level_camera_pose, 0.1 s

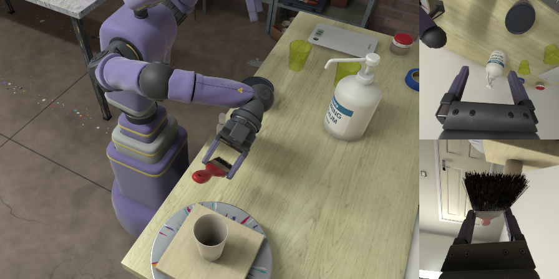R 21 605 429, -51 28 -82, 85 31 -42, 48. L 110 464 775, 27 91 -32, 25 26 93, 68. Camera 801, 0 77 64, 100 0 0
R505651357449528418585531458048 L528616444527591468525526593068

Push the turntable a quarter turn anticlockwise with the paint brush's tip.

R503653351441517421579530447039
